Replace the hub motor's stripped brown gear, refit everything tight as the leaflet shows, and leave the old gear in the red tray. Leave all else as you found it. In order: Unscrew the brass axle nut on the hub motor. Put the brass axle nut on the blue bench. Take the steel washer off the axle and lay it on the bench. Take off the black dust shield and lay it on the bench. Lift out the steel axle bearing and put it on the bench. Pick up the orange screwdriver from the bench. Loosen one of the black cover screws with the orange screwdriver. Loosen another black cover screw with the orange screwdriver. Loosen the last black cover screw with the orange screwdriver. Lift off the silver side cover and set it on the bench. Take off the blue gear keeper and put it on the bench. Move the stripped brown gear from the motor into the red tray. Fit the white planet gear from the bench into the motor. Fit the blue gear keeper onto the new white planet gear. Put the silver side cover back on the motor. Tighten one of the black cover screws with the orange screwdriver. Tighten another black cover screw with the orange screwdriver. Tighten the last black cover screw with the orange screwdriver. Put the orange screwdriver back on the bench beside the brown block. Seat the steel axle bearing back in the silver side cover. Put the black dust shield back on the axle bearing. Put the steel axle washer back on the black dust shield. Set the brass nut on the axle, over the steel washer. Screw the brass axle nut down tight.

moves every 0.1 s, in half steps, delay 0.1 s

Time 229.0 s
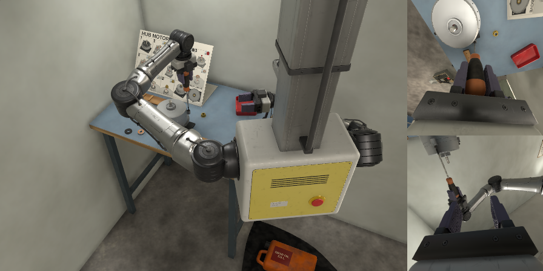C544 R528728536400500490510500400056e645753507 L473715560500600500585500552029e428686494

L499510499500454500500
L499504499500408500500
L497504497500386500500
L498504496500380500500e495494493
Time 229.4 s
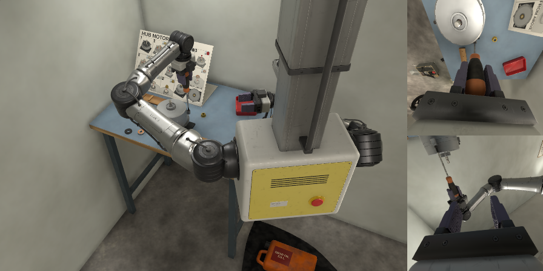C544 R528728536400500490510500400056e645753507 L472716560500600500538500592029e428687494

L498504496500378500500
L500504497500378500500
L500504497500380500500
L501504496500378500500e497492494
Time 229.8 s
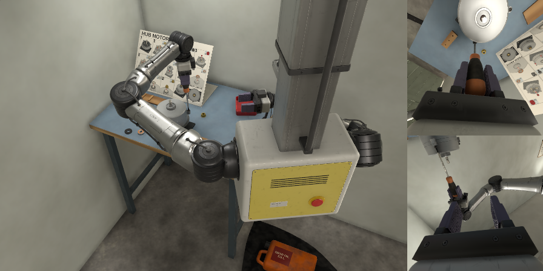C544 R528728536400500490510500400056e645753507 L472716559500600500464500593029e427686493

L503504497500378500500
L503504497500378500500
L503504497500378500500
L501506499500378500500e499496499
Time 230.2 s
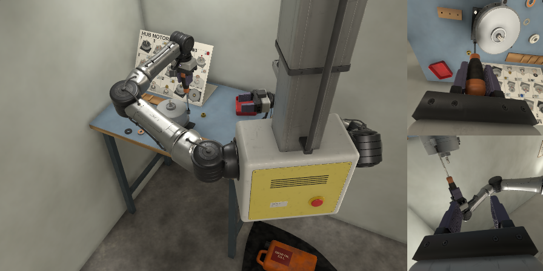C544 R529728536400500490510500400056e645753507 L473716559500600500406500533029e427684492

L503506500500378500500
L503506500500380500500
L503506500500380500500e500492497
L501506501500378500500
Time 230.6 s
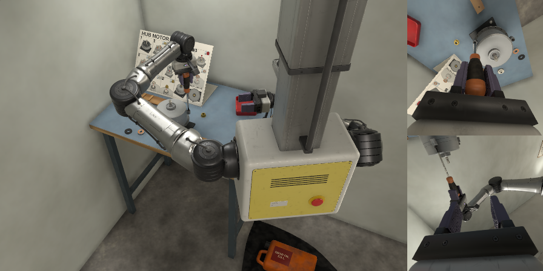C544 R528728536400500490510500400056e645753507 L474716559500600500414500449029e427683492

L503506503500378500500
L503506503501378501500
L501506501501378501500e500490497
L500506503500378500500
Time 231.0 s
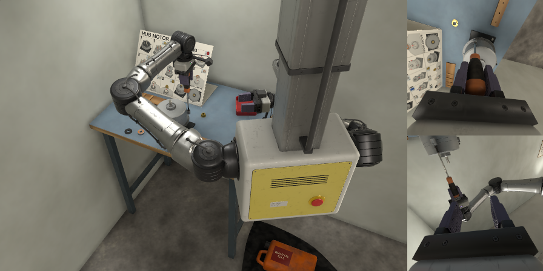C544 R529728536400500490510500400056e645753507 L474716559500600500483500401029e428681493

L499506504500378500500
L500506503500388500500
L499506501501426501500
L500506500
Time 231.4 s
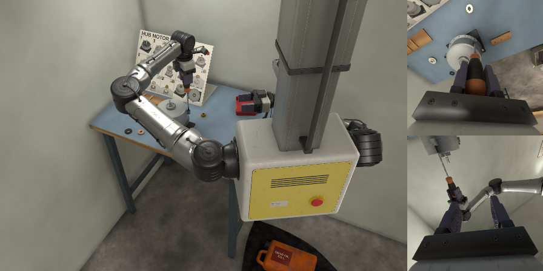C544 R528728536400500490510500400056e645753507 L474715560500600500553500415029e428681493

L500506500500494500500
hold
L500504500
L500498500500502500500
L501492499500512500500
L500490497501552501500e500490497
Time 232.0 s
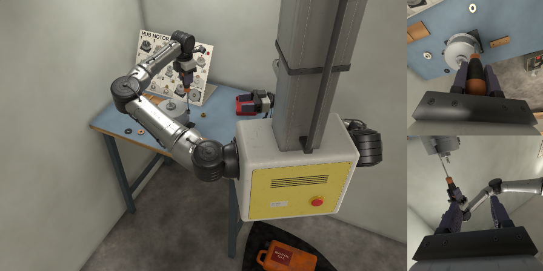C544 R529728536400500490510500400056e645753507 L474715560500600500552500415029e428681493

L500494497500596500500e500498500
L500498497500618500500
L500500497500622500500
L498500496500622500500e497504497
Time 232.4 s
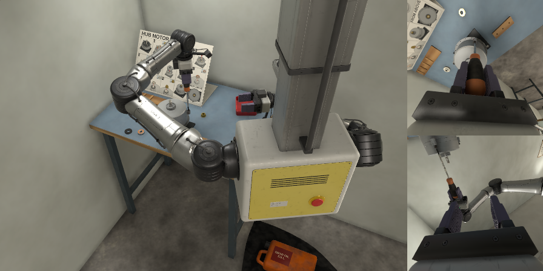C544 R529728536400500490510500400056e645753507 L474714559500600500478500402029e428681493

L497500497500624500500
L497500497500624500500
L497500497500624500500e497504497
L496500499500624500500
